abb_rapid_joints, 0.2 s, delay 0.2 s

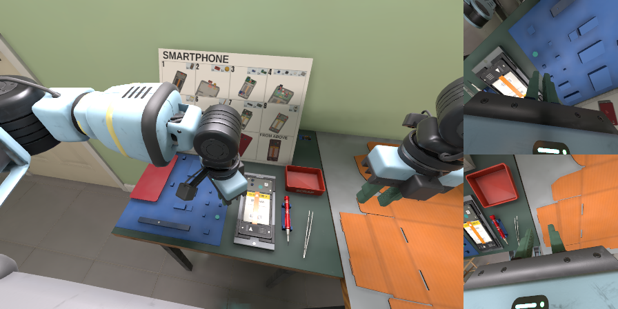R joints 148 55 -111 123 -78 82 66, 436 -242 118, 0 0 -100, -1 -100 0, 30. L joints 123 26 -95 114 88 -85 40, 430 62 44, 0 -1 -100, 74 67 -1, 9. Torso joints 311. Base. Head 9 49. Camera 221 12 446, 65 10 -75, 15 -99 0
T_ROB_R: MoveAbsJ [148.4,54.5,-111.4,123.2,-78.5,81.6,66.0], vmax, fine, tool0;
T_ROB_R: g_MoveTo 29.9;
T_ROB_L: MoveAbsJ [123.2,25.7,-95.2,114.1,87.9,-84.8,40.5], vmax, fine, tool0;
T_ROB_L: g_MoveTo 9.3;
Set_torso [311.3];
Set_base [0.0,0.0,0.0];
Set_head [8.7,48.6];

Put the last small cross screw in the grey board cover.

T_ROB_R: MoveAbsJ [148.4,54.5,-111.4,123.2,-78.4,81.7,66.0], vmax, fine, tool0;
T_ROB_L: MoveAbsJ [123.2,32.0,-95.3,121.0,87.4,-85.4,5.4], vmax, fine, tool0;
T_ROB_L: g_MoveTo 9.7;
